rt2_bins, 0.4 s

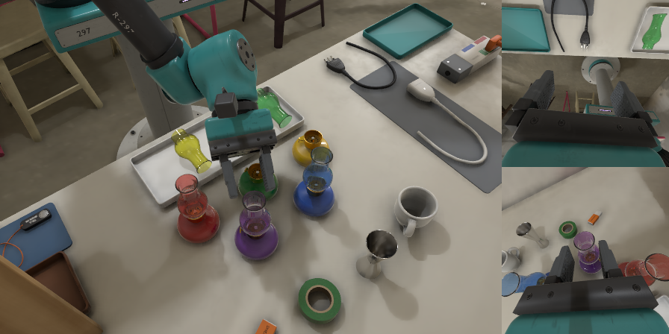R 772 -37 126, 86 -23 -45, -26 -97 1, 43. L 492 309 236, 0 0 -100, 0 -100 0, 94. Camera 1047 -163 599, -53 24 -82, 46 89 -3

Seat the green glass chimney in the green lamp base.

0 79 153 127 123 184 132 140 128 128 128 128 128 128 0
